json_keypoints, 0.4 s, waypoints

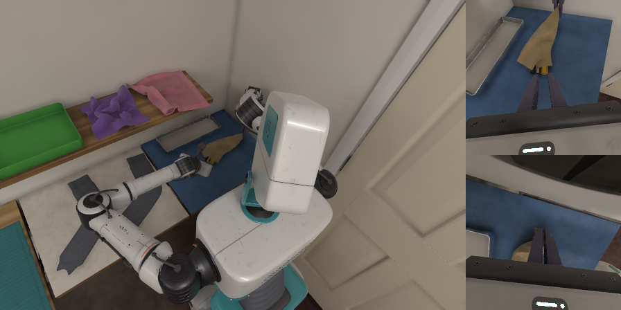R 534 -373 44, 0 0 -100, -99 -17 0, 4. L 469 -108 70, 35 -60 -72, -86 -51 0, 21. Base. Camera -114 309 1020, 45 -44 -77, -58 -80 12
{"right": {"points": [533.4, -372.4, 163.9, 545.7, -371.0, 44.0, 521.9, -375.0, 43.9]}, "left": {"points": [426.5, -36.5, 155.9, 451.2, -118.6, 69.5, 486.5, -97.9, 69.6]}, "base": [0.0, 0.0, 0.000]}

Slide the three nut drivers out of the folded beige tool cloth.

{"right": {"points": [468.2, -378.3, 164.2, 481.0, -383.9, 44.4, 455.6, -383.5, 44.3]}, "left": {"points": [426.1, -36.3, 156.3, 450.8, -118.5, 69.9, 486.2, -97.8, 70.0]}, "base": [-0.1, 0.1, 0.000]}
